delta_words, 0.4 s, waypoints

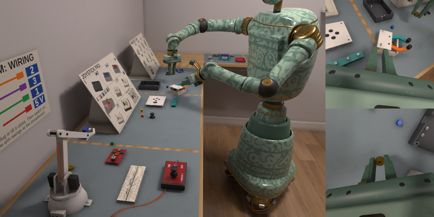R 57 498 1614, -1 100 1, -90 -1 -44, 20. L 120 486 1368, -59 55 59, 70 0 71, 12. Base. Camera 1372, 0 43 90, 100 1 0

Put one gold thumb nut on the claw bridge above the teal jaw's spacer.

R left 10 up 12 near 123 ccw 3 close 20 L left 1 away 2 ccw 1
